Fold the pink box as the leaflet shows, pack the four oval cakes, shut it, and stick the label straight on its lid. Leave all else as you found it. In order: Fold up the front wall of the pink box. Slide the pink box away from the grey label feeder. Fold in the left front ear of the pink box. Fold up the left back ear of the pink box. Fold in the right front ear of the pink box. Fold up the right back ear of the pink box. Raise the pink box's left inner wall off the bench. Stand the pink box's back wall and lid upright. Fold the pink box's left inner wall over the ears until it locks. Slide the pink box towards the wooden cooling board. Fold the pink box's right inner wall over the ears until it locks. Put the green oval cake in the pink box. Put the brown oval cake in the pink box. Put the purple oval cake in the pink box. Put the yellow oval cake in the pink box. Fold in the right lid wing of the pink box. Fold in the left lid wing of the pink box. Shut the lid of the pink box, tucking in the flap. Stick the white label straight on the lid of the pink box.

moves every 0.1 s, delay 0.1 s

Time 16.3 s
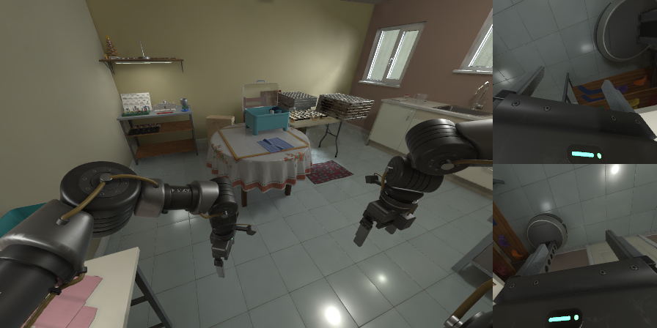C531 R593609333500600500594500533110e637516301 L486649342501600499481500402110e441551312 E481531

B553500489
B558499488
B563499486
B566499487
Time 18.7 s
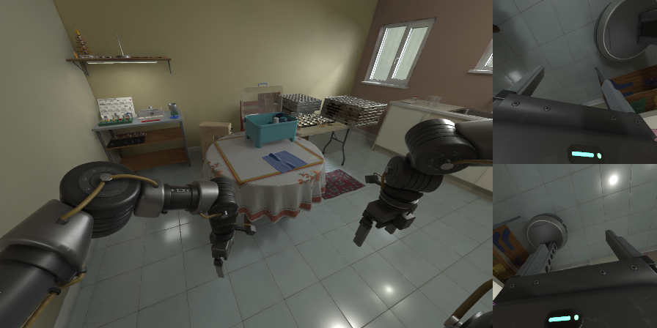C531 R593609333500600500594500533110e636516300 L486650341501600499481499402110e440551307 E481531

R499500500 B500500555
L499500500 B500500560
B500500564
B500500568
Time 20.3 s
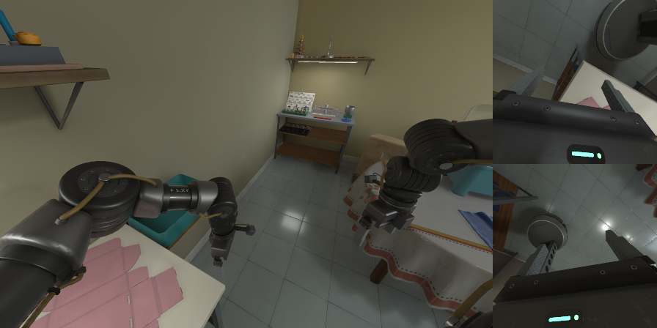C531 R593609333500600500594500533110e635516303 L485650341501600499481499402110e438551306 E481531

B500500577
B500500573
B500500571
B500500566
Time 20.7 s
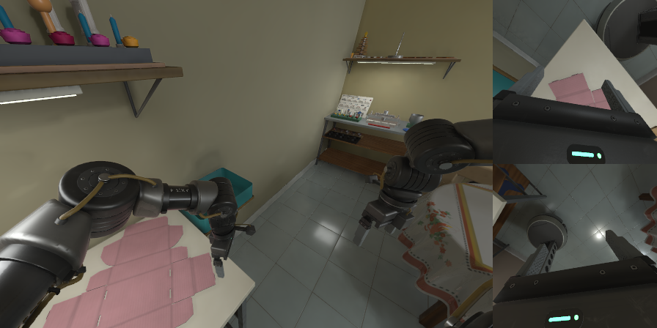C531 R593609333500600500594500533110e635516302 L485650341501600499481499402110e439551307 E481531

B500500561
B500500557
B500500551
B500500546
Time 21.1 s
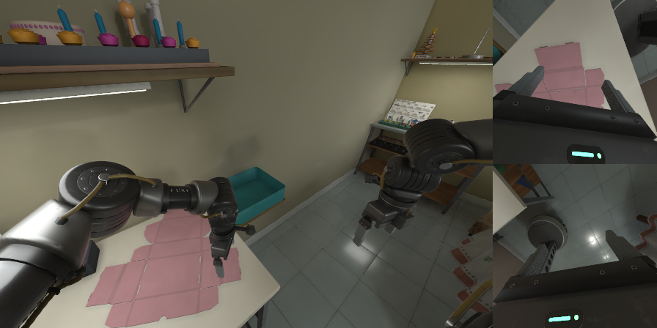C531 R593609333500600500594500533110e636516301 L485650341501600499481499402110e440551307 E481531

R501500499 L501500500 B500500540
B500500534
B500500527
B500500522
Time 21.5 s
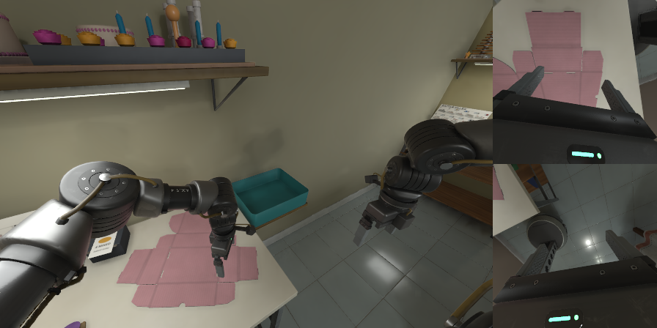C531 R593609333500600500594500533110e637516300 L486650341501600499481499402110e441551308 E481531

B500500515
R501500499 L501500500 B500500508
hold
L501499499
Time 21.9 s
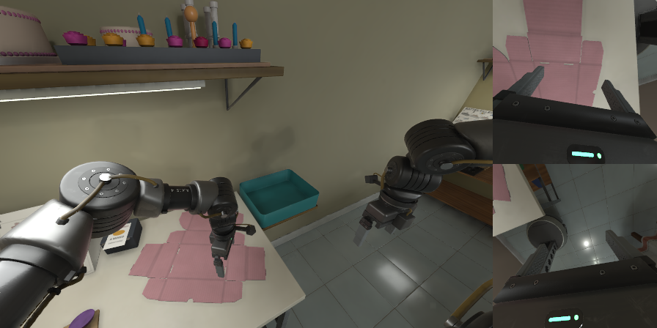C531 R593609333500600500594500533110e638516298 L486650341501600499481499402110e442551309 E481531

hold
hold
hold
E506507
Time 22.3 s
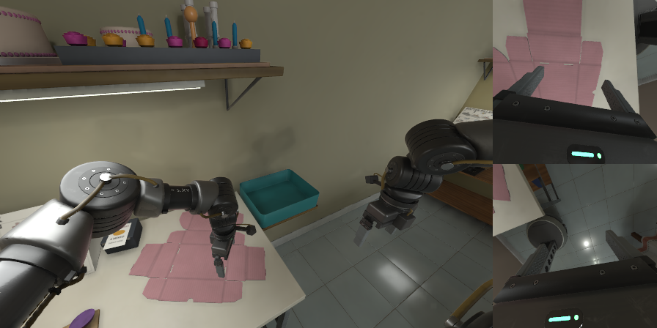C531 R593609333500600500594500533110e638516298 L486650341501600499481499402110e442551309 E481531

E523530
E546562
E566588
E573596
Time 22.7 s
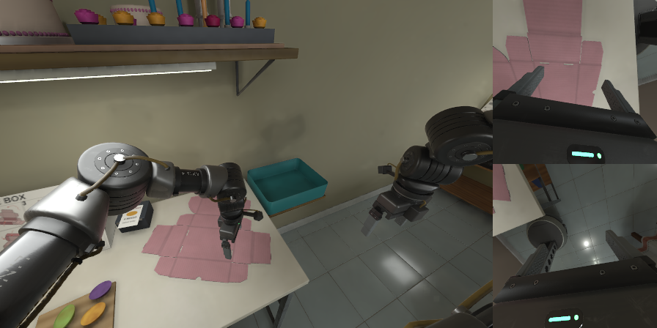C540 R604606323500600500598500522110e645513283 L499647344501600499469499405110e451548317 E488540

E563582
E540552
hold
hold
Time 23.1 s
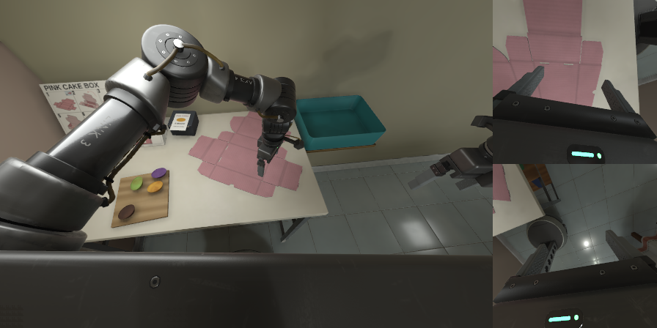C559 R624601299500600500600500497110e653508251 L527642346501600499447499415110e474543331 E502559

hold
hold
hold
hold
L492501498500500500460
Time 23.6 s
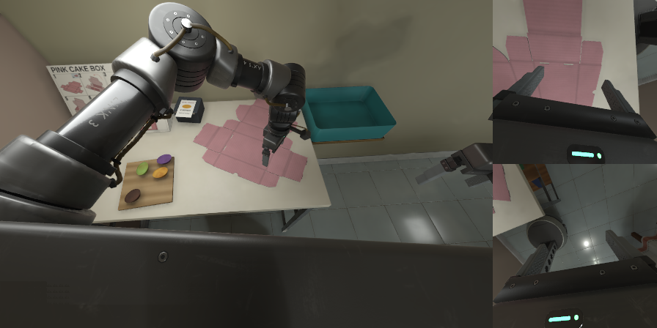C560 R625601298500600500600500496110e653508249 L528641346501600499445499416110e475543332 E503560

L484502497500499500460
L479502497500496500460
L478502497500489500460
L478502496499472501460
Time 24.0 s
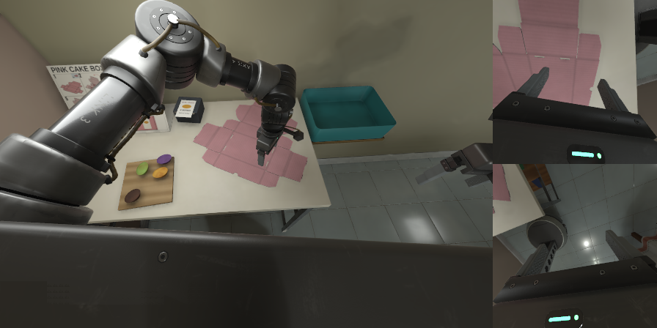C560 R625601298500600500600500496110e653508249 L521642344501600499452499412079e467543335 E503560

L478502496498456502460
L478502496498448502460
L478502496499446502460
Re500500500 L477503495499446503465e478507505
